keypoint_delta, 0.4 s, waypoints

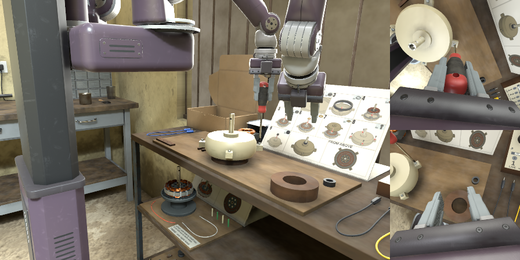R 268 132 704, 31 76 57, 89 -2 -46, 46. L 224 119 944, 0 100 0, 99 0 -10, 32. Base. Camera 352, 0 24 97, 100 -1 0

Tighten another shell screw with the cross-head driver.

R500500500 L498499499475500536523499462 B500500500
